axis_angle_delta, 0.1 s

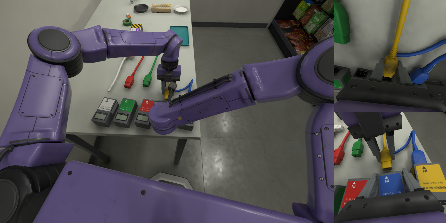R 448 84 38, 71 8 -70, 12 -99 0, 64. L 521 99 29, -26 -3 -97, 12 -99 0, 33. Camera 116 15 540, 50 11 -86, 22 -98 0

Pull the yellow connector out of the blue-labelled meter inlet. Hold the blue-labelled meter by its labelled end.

right position: 0.0 0.0 0.0; rotation: -0.60 0.76 -0.24 0.1; gripper: 5.4
left position: 0.0 0.0 0.1; rotation: 0.00 0.99 -0.14 0.1; gripper: 0.0
